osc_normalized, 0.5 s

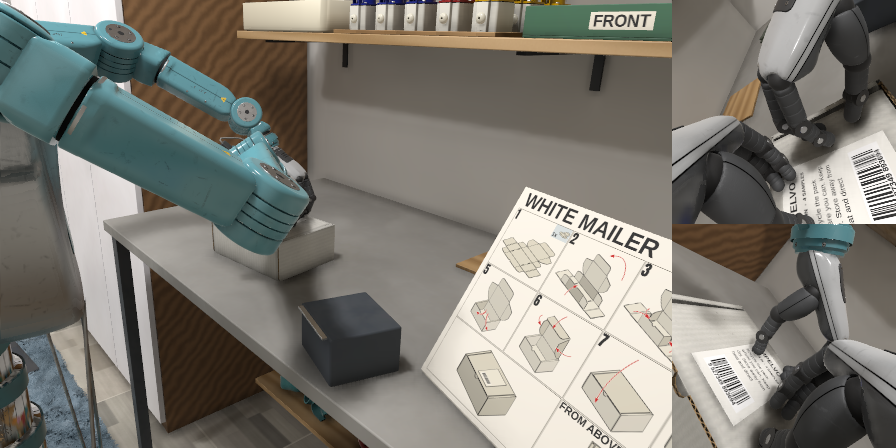R 551 2 896, 19 11 -98, 85 48 22, 19, tips 14 30 124, 22 64 125, 5 64 125. L 607 63 897, 2 0 -100, -49 87 -1, 35, tips 15 -20 125, 21 -70 125, 4 -70 126. Base. Camera -47 -867 1269, 61 72 -33, 77 -64 2

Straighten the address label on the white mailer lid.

[0.000, 0.000, 0.000, 0.000, 0.000, 0.000, 0.56, 0.009, -0.004, 0.002, 0.000, 0.000, 0.000, 0.000, 0.000, 0.000, -0.108, -0.019, 0.005, 0.000, 0.000, 0.000, 0.35, 0.001, -0.043, -0.008, 0.000, 0.000, 0.000, 0.001, 0.004, -0.008, 0.000, 0.000, 0.000]
